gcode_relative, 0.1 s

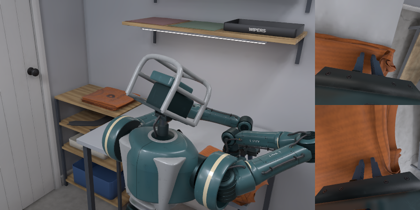R 320 -145 826, -1 -13 -99, 0 -99 13, 20. L 484 -141 827, 8 -13 -99, -1 -99 13, 20. Base. Camera -688 -550 1601, 72 58 -38, 63 -77 2

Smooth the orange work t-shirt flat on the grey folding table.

T1 G91 G1 X-0.5 Y-0.4 Z-0.8 A0.0 B0.0 C0.0 S19.8
T2 G91 G1 X0.0 Y0.1 Z-1.3 A0.0 B0.0 C0.0 S20.1
